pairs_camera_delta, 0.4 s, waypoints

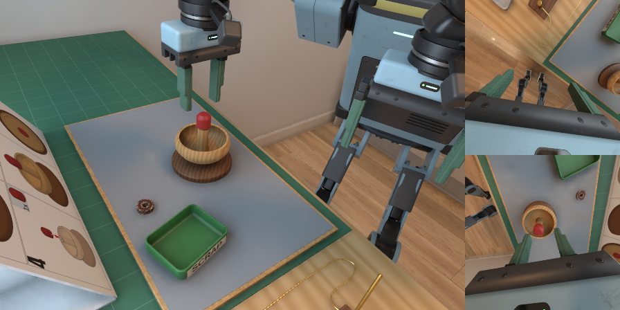R -52 -94 538, -9 78 62, -77 34 -54, 46. L 211 -2 430, -9 77 63, -86 -38 35, 110. Base. Camera 426, 9 -77 -63

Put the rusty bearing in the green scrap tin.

R: position x=-82 y=+131 z=-35 rotation rx=+0.2 ry=+0.0 rz=+0.0 | L: position x=-1 y=+1 z=+0 rotation rx=+0.0 ry=+0.0 rz=+0.0
